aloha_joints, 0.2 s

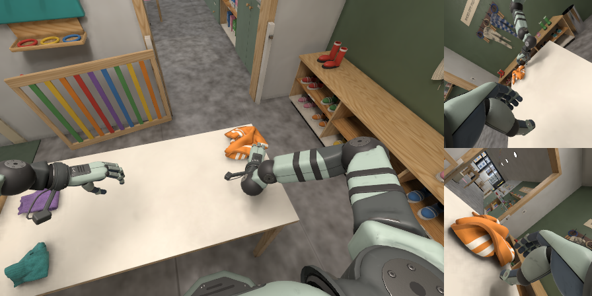R joints 75 43 64 106 24 90 -32, 538 -260 51, 47 -27 -84, 72 -43 54, 46, tips 13 10 105, 17 69 105, 3 69 105, -11 69 102. L joints 137 56 20 112 8 -27 -100, 458 213 185, 7 -16 -99, -32 93 -17, 40, tips 13 -13 105, 18 -65 105, 3 -66 105, -11 -66 102. Torso joints 747. Base. Head -15 52. Camera 127 -19 693, 59 -16 -79, -26 -97 0
[2.397, 0.978, 0.348, 1.957, 0.137, -0.472, -1.738, 0.49, 0.013, -0.013, 0.105, 0.018, -0.065, 0.105, 0.003, -0.066, 0.105, -0.011, -0.066, 0.102, 1.313, 0.751, 1.112, 1.854, 0.420, 1.571, -0.566, 0.57, 0.013, 0.010, 0.105, 0.017, 0.069, 0.105, 0.003, 0.069, 0.105, -0.011, 0.069, 0.102, 0.747, 0.000, 0.000, 0.000, -0.261, 0.907]

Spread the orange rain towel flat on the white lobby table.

[2.397, 0.978, 0.348, 1.957, 0.137, -0.472, -1.738, 0.49, 0.013, -0.014, 0.105, 0.018, -0.065, 0.105, 0.003, -0.066, 0.105, -0.011, -0.066, 0.102, 1.318, 0.663, 1.035, 1.751, 0.393, 1.599, -0.505, 0.58, 0.013, 0.010, 0.105, 0.017, 0.069, 0.105, 0.003, 0.069, 0.105, -0.011, 0.069, 0.102, 0.747, 0.000, 0.000, 0.000, -0.261, 0.908]
